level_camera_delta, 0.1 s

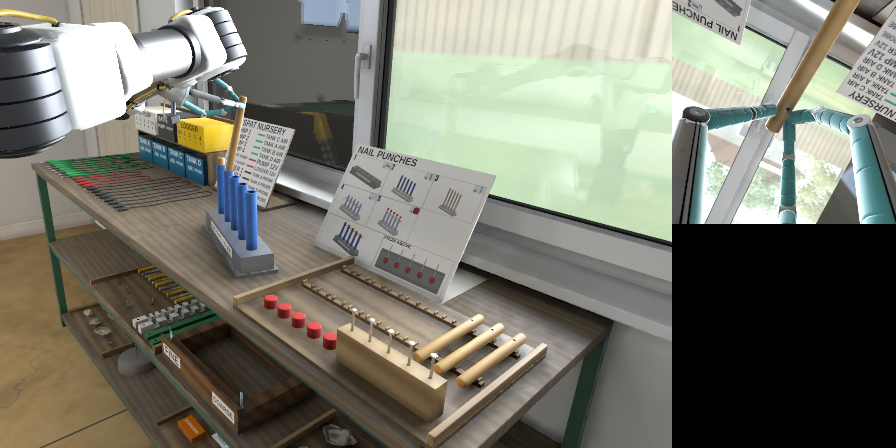R -243 147 1272, 77 27 58, -59 -5 80, 10, tips 0 -15 197, 3 9 196, -4 9 196. Base. Camera 509, 1 34 94, 100 -4 0

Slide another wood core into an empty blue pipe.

R474503488507499485522t500529489i473476482m527477483 B500500500
